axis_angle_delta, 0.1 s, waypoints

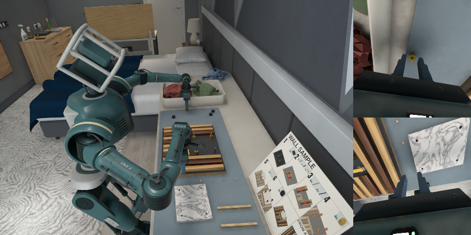R 378 -135 122, 0 0 -100, -1 -100 0, 27. L 451 557 52, 0 0 -100, -1 -100 0, 30. Base. Camera 355 -888 858, 1 85 -53, 100 -4 -5

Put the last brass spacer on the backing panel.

right position: 0.0 0.0 0.0; rotation: 0.58 0.06 -0.81 0.5
left position: 0.0 0.0 -1.6; rotation: 0.33 -0.28 -0.90 0.7
base: 0.0 0.1 0.0
